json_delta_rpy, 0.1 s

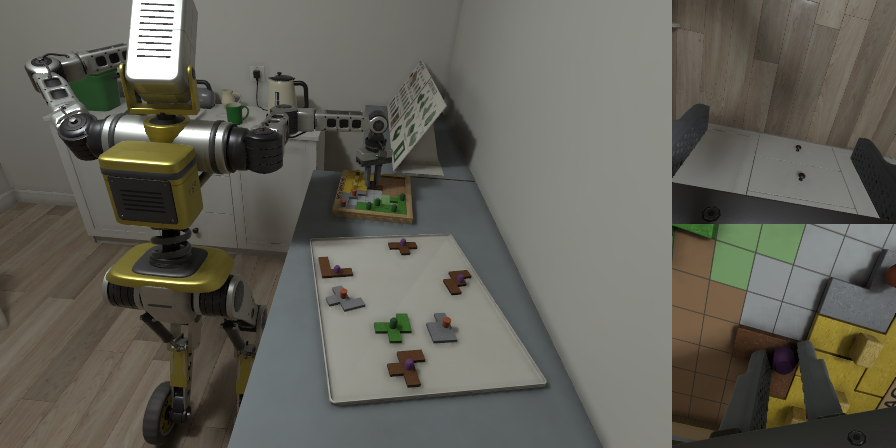R 392 -498 39, 0 0 -100, -47 88 0, 22. L 469 254 195, 0 0 -100, 0 100 0, 110. Base. Camera -833 -462 644, 84 5 -54, 9 -99 4

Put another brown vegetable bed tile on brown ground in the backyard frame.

{"right": {"position": {"x": 0.0, "y": 0.0, "z": 6.4}}}
